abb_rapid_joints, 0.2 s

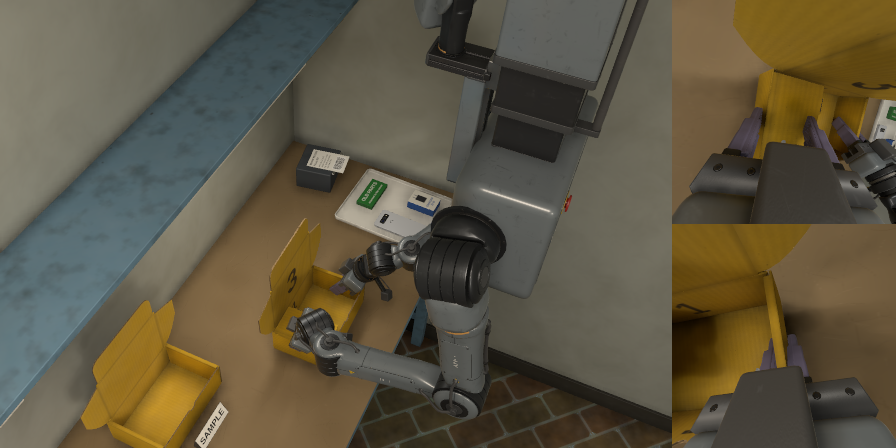R joints 1 21 -59 87 27 -49 38, 390 -95 26, 55 1 -83, 1 -100 -1, 13. L joints -16 -1 0 100 -38 -54 41, 393 116 89, 38 -37 -85, 1 -91 41, 60. Torso joints 627. Base. Camera -88 1005 1603, 27 -61 -74, -91 -42 2
T_ROB_R: MoveAbsJ [0.7,20.9,-58.8,87.1,27.2,-48.9,37.6], vmax, fine, tool0;
T_ROB_R: g_MoveTo 13.1;
T_ROB_L: MoveAbsJ [-16.4,-1.0,0.2,99.8,-37.9,-53.6,41.1], vmax, fine, tool0;
T_ROB_L: g_MoveTo 60.4;
Set_torso [626.9];
Set_base [0.0,0.0,0.0];

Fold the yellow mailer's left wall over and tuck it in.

T_ROB_R: MoveAbsJ [0.7,20.5,-60.1,85.2,29.5,-45.9,37.7], vmax, fine, tool0;
T_ROB_R: g_MoveTo 3.7;
T_ROB_L: MoveAbsJ [-18.4,3.2,-9.3,101.6,-19.9,-53.3,33.7], vmax, fine, tool0;
T_ROB_L: g_MoveTo 54.4;
